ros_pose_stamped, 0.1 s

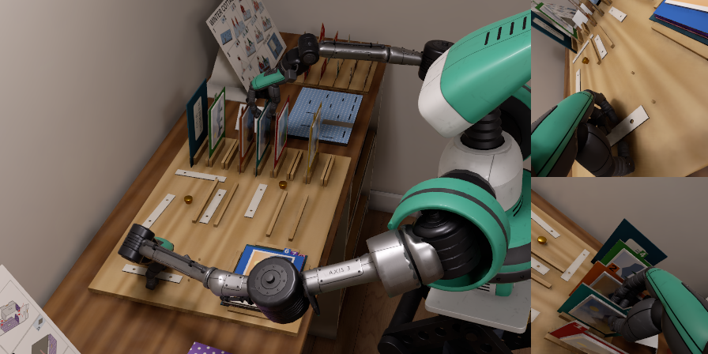R 631 -278 978, 3 1 -100, 98 18 3, 15, tips 15 32 125, 24 62 126, 6 62 125, -10 40 66, -21 39 60. L 648 224 812, 16 4 -99, -17 99 1, 18, tips 17 -23 107, 17 -70 107, 7 -43 74, -10 -40 66, -22 -39 59. Base. Camera -58 1115 1923, 35 -72 -60, -90 -44 0
right_pose: {position: {x: 0.6310, y: -0.2776, z: 0.9782}, orientation: {x: 0.639, y: 0.769, z: 0.011, w: 0.009}}
right_gripper: {position: 0.0150}
right_thumb: {thumb_x: 0.0146, thumb_y: 0.0317, thumb_z: 0.1248}
right_index: {index_x: 0.0238, index_y: 0.0618, index_z: 0.1258}
right_middle: {middle_x: 0.0061, middle_y: 0.0617, middle_z: 0.1250}
right_ring: {ring_x: -0.0096, ring_y: 0.0404, ring_z: 0.0661}
right_little: {little_x: -0.0214, little_y: 0.0390, little_z: 0.0595}
left_pose: {position: {x: 0.6485, y: 0.2236, z: 0.8117}, orientation: {x: -0.084, y: 0.993, z: 0.011, w: 0.081}}
left_gripper: {position: 0.0183}
left_thumb: {thumb_x: 0.0174, thumb_y: -0.0234, thumb_z: 0.1069}
left_index: {index_x: 0.0169, index_y: -0.0700, index_z: 0.1072}
left_middle: {middle_x: 0.0066, middle_y: -0.0434, middle_z: 0.0744}
left_ring: {ring_x: -0.0095, ring_y: -0.0404, ring_z: 0.0656}
left_little: {little_x: -0.0216, little_y: -0.0393, little_z: 0.0590}
base: {forward: 0.0000, left: 0.0000, turn_left: 0.000}

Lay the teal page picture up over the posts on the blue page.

right_pose: {position: {x: 0.6314, y: -0.2775, z: 0.9781}, orientation: {x: 0.639, y: 0.769, z: 0.011, w: 0.009}}
right_gripper: {position: 0.0035}
right_thumb: {thumb_x: 0.0146, thumb_y: 0.0385, thumb_z: 0.1242}
right_index: {index_x: 0.0238, index_y: 0.0554, index_z: 0.1252}
right_middle: {middle_x: 0.0061, middle_y: 0.0576, middle_z: 0.1250}
right_ring: {ring_x: -0.0096, ring_y: 0.0404, ring_z: 0.0655}
right_little: {little_x: -0.0212, little_y: 0.0391, little_z: 0.0596}
left_pose: {position: {x: 0.6487, y: 0.2240, z: 0.8105}, orientation: {x: -0.084, y: 0.993, z: 0.012, w: 0.081}}
left_gripper: {position: 0.0116}
left_thumb: {thumb_x: 0.0174, thumb_y: -0.0283, thumb_z: 0.1069}
left_index: {index_x: 0.0170, index_y: -0.0655, index_z: 0.1077}
left_middle: {middle_x: 0.0066, middle_y: -0.0435, middle_z: 0.0741}
left_ring: {ring_x: -0.0096, ring_y: -0.0406, ring_z: 0.0649}
left_little: {little_x: -0.0214, little_y: -0.0395, little_z: 0.0583}
base: {forward: 0.0000, left: 0.0001, turn_left: 0.000}
